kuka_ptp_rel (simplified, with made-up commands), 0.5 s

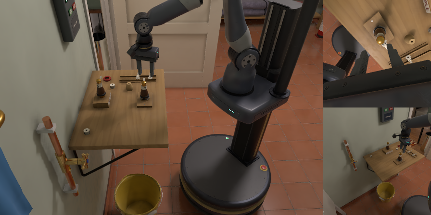R joints 26 28 86 -1 67 116, 450 -197 156, -1 -1 -100, 61 -79 0, 44. Torso joints 532. Base. Camera 950 648 783, -43 -63 -65, -82 57 -1

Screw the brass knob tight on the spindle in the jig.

PTP_REL {A1 0.03, A2 -9.11, A3 7.17, A4 -0.01, A5 1.88, A6 -0.05}
GRIP(77.3)
